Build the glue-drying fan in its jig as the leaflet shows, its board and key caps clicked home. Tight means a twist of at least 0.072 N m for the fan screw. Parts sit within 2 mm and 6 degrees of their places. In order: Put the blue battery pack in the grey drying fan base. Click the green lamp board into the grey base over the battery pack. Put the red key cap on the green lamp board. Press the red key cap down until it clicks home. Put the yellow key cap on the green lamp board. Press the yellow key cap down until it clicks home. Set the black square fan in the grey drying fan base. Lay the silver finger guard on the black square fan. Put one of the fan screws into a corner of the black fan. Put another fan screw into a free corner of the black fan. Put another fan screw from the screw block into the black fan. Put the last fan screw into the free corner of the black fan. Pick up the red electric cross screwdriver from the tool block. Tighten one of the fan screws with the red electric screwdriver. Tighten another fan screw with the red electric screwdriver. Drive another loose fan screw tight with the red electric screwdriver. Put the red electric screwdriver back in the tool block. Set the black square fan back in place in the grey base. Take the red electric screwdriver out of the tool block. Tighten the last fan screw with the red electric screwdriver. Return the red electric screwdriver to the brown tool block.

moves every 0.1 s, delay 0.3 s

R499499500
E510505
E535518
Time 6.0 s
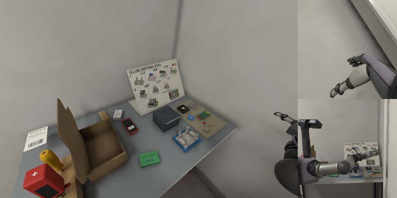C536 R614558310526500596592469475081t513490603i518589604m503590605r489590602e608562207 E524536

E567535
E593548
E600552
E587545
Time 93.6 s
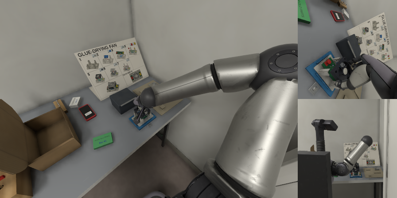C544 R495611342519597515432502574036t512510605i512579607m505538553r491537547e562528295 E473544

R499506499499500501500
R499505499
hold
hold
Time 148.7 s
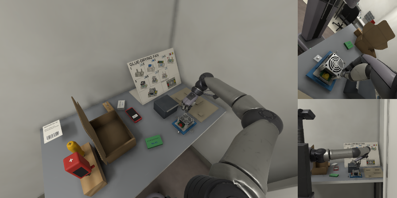C544 R558628356503600499413502450000t512534605i514544606m505536561r492534555e588575299 E473544

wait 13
Ri501498499
hold
hold
Rt500503499
Rr500500501
Rt501503499i500501500
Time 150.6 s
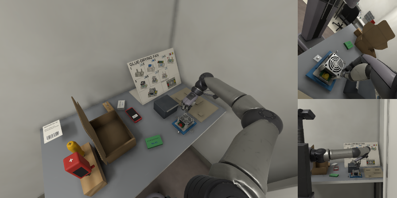C544 R558628356503600499413502450000t512533605i515542605m505537561r492534555e588575299 E473544

Rm500500501
hold
Rt500503499
Ri499500500
Ri499500500
Rt500504499i500499500m500500499
Rr500500499
R492496497500503500500
R479491494500507500500m500500499
R462486489500513500500
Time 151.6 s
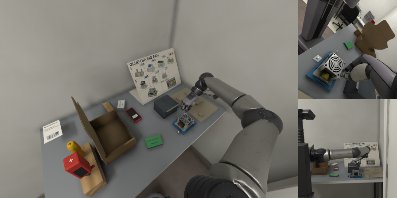C544 R558628356503600499413502450000t512534605i514544606m505537562r492534555e588575299 E473544

R449484484500518500500
R440482482500521500500
R437482480500522501500
R434485480500523501500
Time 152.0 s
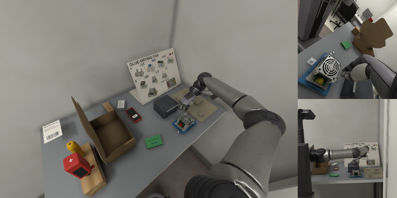C544 R550626354504600498409503459000t512534605i514544606m505537561r492534554e590575297 E473544

R434490480500523501500
R433497480500523501500
R433503480500523501500e492497511
R434508480500523501500e488497515
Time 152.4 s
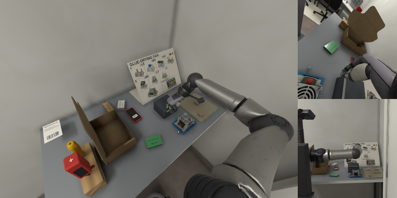C544 R529620348504600498401503484000t512535605i514544606m505537561r492534554e592575295 E473544

R437510480500522501500
R443509482500519501500
R452508485500516501500i500497499
R466506489500511501500
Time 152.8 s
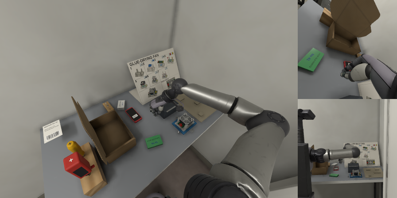C544 R507621341503600497401503511000t512535605i514544606m505537561r492534554e588574300 E473544

R481504494
R492501497501503501500
Ri501497499
hold
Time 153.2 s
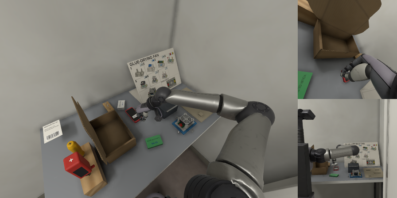C544 R493624337502600496404503528000t512534605i514544606m505537561r492534554e582571305 E473544

R500500500500500500500
hold
hold
B499500499
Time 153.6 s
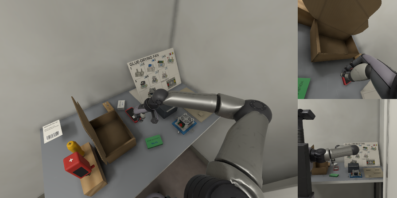C544 R491624336501600497404502529000t512535605i514544606m505537561r492534554e582571305 E473544

R499499499 B496497489
B490492472
B484488455
Rt500503499 B480485446
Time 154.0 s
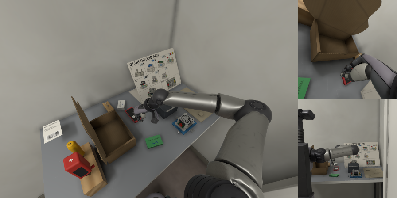C544 R492624336501600496404502529000t512535605i514544606m505537561r492534554e584571304 E473544

B480485445
B483488454
B489493471
hold
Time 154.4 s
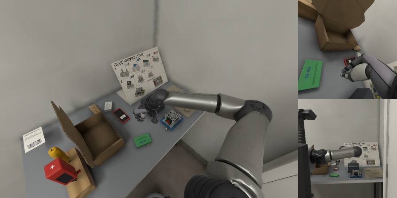C544 R492624336501600497404502529000t512535605i514544606m505537561r492534554e585571303 E473544

hold
hold
hold
hold
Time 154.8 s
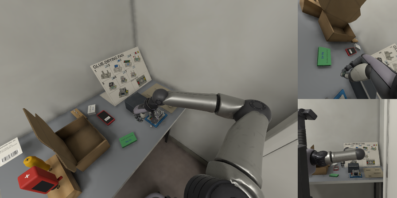C544 R491624336501600497404502529000t512535605i514544606m505537561r492534554e581571306 E473544

hold
hold
R501501500503506496500
R504502500507513492500t501501500i500499500
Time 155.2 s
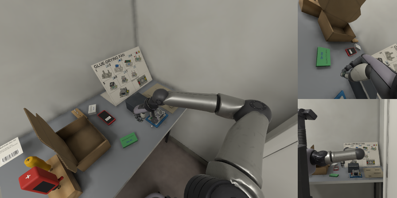C544 R492624336501600497404502529000t512535605i514544606m505537561r492534554e582571305 E473544

R507505501512521487500t500494500i499505500m500500501r500500501
R509508502515526485500t500490500i498512501m500500502
R509511503516530483500t500490499i498513500r500500501
R509512504517531483500t500494500i498511500r500500501
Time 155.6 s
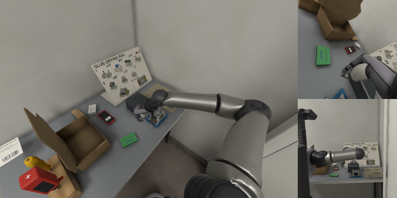C544 R493625337506600500407506537000t512534605i514545606m505537561r492534554e581570306 E473544

R509512505518531483500i500504498e465492522
R509512505518531483500i500500498e458494524
R509513504518530482500e452498525
R509513504517530482500i500499500e447499523
